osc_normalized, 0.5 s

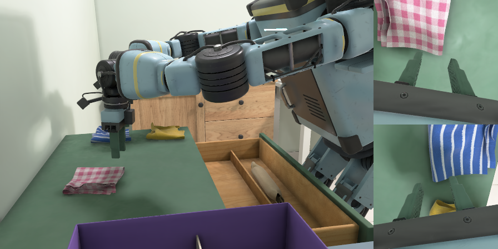R 623 -187 853, 5 1 -100, 19 -98 0, 44. L 623 87 849, 5 -1 -100, -21 -98 0, 44. Base. Camera 526 922 1153, -10 -95 -28, -99 12 -4

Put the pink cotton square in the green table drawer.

[0.262, -0.047, -0.031, 0.003, -0.076, -0.263, 0.20, 0.263, -0.044, -0.024, -0.016, -0.073, 0.241, 0.19, 0.000, 0.000, 0.000]
